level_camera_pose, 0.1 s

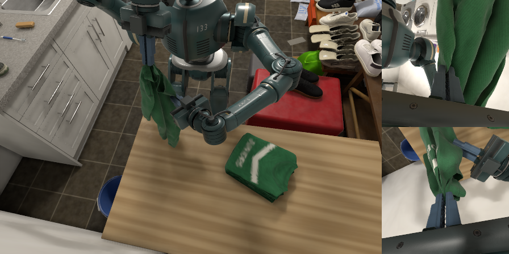R -145 415 439, -15 92 -36, 93 0 -37, 4. L -97 582 432, -56 32 76, -81 -1 -59, 3. Base. Camera 1738, -7 87 48, 100 8 0
R464604360485592464593500463004 L476645358444532576419499441003 B500500500

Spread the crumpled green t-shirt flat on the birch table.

R463604360490592463594497465007 L477644358442534574422499438002
